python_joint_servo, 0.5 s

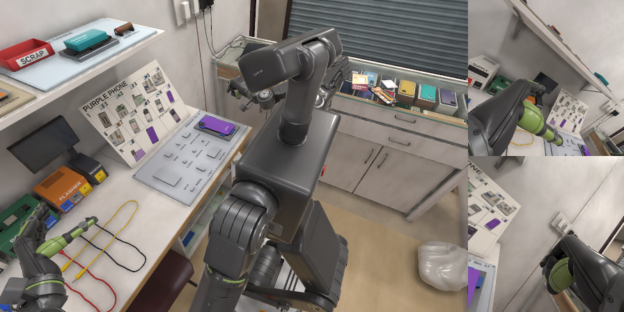R joints 92 99 -122 136 152 60 -71, 434 -424 144, 70 -25 -67, 64 -19 74, 0, tips 21 44 80, 17 48 125, 6 43 74, -10 40 66, -22 39 60. L joints -6 47 51 115 109 -68 45, 385 374 309, 30 -94 -18, -95 -28 -11, 96, tips 15 12 123, 21 -106 124, 4 -106 125, -13 -107 122, -28 -104 102. Torso joints 445. Base. Camera -57 413 773, 33 -58 -75, -88 -48 -1
right.servo_j([1.614, 1.728, -2.130, 2.374, 2.647, 1.043, -1.245])
right.gripper.move(0.000)
right.move_thumb(0.021, 0.044, 0.080)
right.move_index(0.017, 0.048, 0.125)
right.move_middle(0.006, 0.043, 0.074)
right.move_ring(-0.010, 0.040, 0.066)
right.move_little(-0.022, 0.039, 0.060)
left.servo_j([-0.098, 0.822, 0.883, 1.999, 1.903, -1.190, 0.779])
left.gripper.move(0.096)
left.move_thumb(0.015, 0.012, 0.123)
left.move_index(0.021, -0.106, 0.124)
left.move_middle(0.004, -0.106, 0.125)
left.move_ring(-0.013, -0.107, 0.122)
left.move_little(-0.028, -0.104, 0.102)
torso.move(0.445)
base.move(0.000, 0.000, 0.000)

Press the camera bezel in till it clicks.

right.servo_j([1.611, 1.701, -2.135, 2.379, 2.659, 1.112, -1.243])
right.move_middle(0.006, 0.044, 0.074)
right.move_ring(-0.009, 0.040, 0.067)
right.move_little(-0.022, 0.038, 0.061)
